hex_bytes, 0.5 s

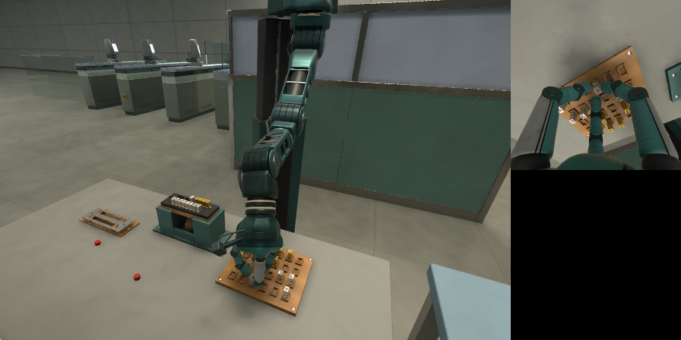R 6 443 397, -6 100 3, -9 -4 100, 19, tips 0 -18 152, 16 9 153, -15 9 153. Base. Camera 486, 1 43 90, 100 -2 0

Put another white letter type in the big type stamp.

7FC7FF822800800800EF180083D7FF7C07D680083F7D6801800800800
